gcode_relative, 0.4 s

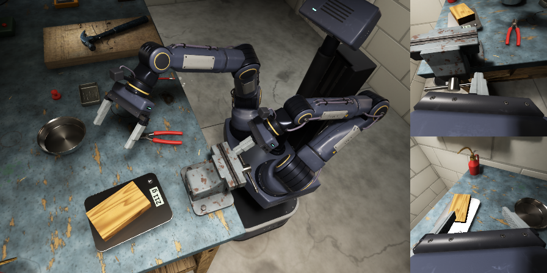R 628 37 198, 65 41 -64, 53 -85 0, 110. L 276 118 65, 77 0 -64, -13 -98 -16, 0. Camera 586 495 772, -26 -53 -81, -94 34 8

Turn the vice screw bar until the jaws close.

T1 G91 G1 X0.1 Y0.1 Z0.0 A0.0 B0.0 C0.0 S110.0
T2 G91 G1 X-7.4 Y-0.4 Z30.7 A0.0 B0.0 C0.0 S40.0
